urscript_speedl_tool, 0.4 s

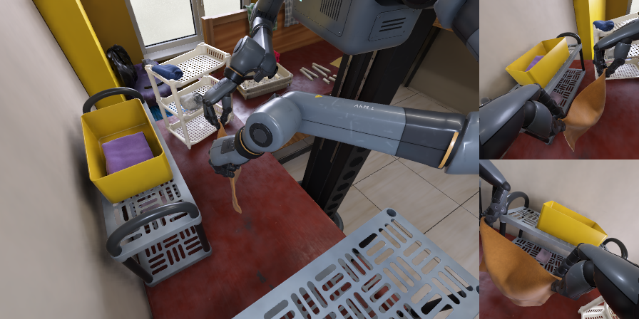R -80 476 570, -1 97 -23, -93 -9 -34, 0, tips 17 37 124, 24 51 125, 6 50 125, -13 47 121. L -29 448 380, 13 96 23, 98 -8 -18, 0, tips 15 -40 124, 24 -52 125, 6 -47 124, -13 -47 121. Base. Camera 743, -2 75 66, 100 3 0

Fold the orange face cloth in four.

speedl(in_tool([-0.020, -0.021, -0.030, 0.05, -0.15, -0.35]), a=5) # right
rq_move(255) # right
set_thumb([0.000, 0.000, 0.000]) # right
set_index([0.000, 0.000, 0.000]) # right
set_middle([0.000, 0.000, 0.000]) # right
set_ring([0.000, 0.000, 0.000]) # right
speedl(in_tool([0.017, 0.038, 0.027, 0.36, -0.18, -0.38]), a=5) # left
rq_move(255) # left
set_thumb([0.000, 0.000, 0.000]) # left
set_index([0.000, 0.000, 0.000]) # left
set_middle([0.000, 0.000, 0.000]) # left
set_ring([0.000, 0.000, 0.000]) # left
set_base([0.000, 0.000, 0.000])
